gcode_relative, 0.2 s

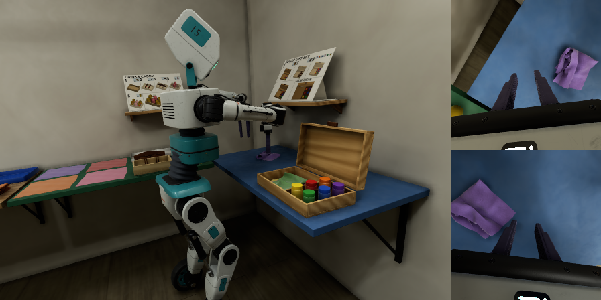R 516 -20 879, -1 -1 -100, -62 -78 1, 42. L 528 234 943, 5 4 -100, 59 -81 0, 39. Base. Camera -398 -1081 1234, 49 84 -23, 85 -51 -8

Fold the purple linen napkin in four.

T1 G91 G1 X21.4 Y22.5 Z-14.9 A-0.2 B0.3 C0.7 S41.5
T2 G91 G1 X-9.8 Y12.9 Z5.3 A-1.1 B1.5 C-0.1 S41.5
